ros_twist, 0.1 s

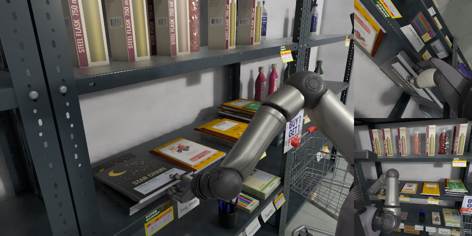R 512 99 75, 99 0 15, 15 0 -99, 4, tips 14 39 103, 18 55 105, 3 56 104, -10 55 102. Base. Camera 57 502 459, 68 -65 -32, -70 -71 -5

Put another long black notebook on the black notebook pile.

twist: {linear: {x: -0.003, y: 0.004, z: -0.016}, angular: {x: -0.06, y: 0.18, z: -0.01}}
gripper: {position: 0.000}
thumb: {thumb_x: -0.005, thumb_y: -0.057, thumb_z: 0.053}
index: {index_x: 0.002, index_y: 0.047, index_z: 0.012}
middle: {middle_x: -0.001, middle_y: 0.026, middle_z: 0.006}
ring: {ring_x: 0.000, ring_y: 0.000, ring_z: 0.000}
cmd_vel: {linear: {x: 0.000, y: 0.000}, angular: {z: 0.00}}
